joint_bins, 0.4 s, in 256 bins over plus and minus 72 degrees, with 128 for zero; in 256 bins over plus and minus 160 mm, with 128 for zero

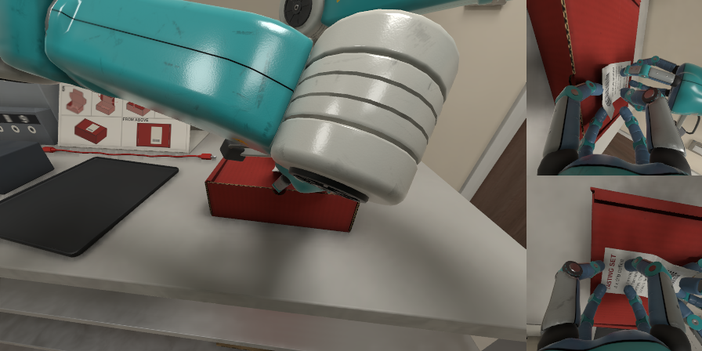R joints 86 15 -78 55 -92 82 97, 537 -21 889, 0 0 -100, -76 65 0, 43, tips 0 -27 123, 28 0 124, 0 30 124, -26 0 123. L joints 77 13 -89 106 -161 101 155, 451 -26 904, 83 0 -56, 39 71 59, 30, tips 0 21 123, 29 0 123, 0 -22 123, -20 0 123. Torso joints 439. Base. Head 6 32. Camera 166 9 1054, 85 8 -52, 10 -100 0

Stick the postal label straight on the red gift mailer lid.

128 128 128 128 128 128 128 79 128 128 128 127 128 128 128 126 128 127 128 127 128 128 128 129 128 129 128 58 128 128 128 122 128 128 128 128 128 128 128 128 128 128 128 128 128 128
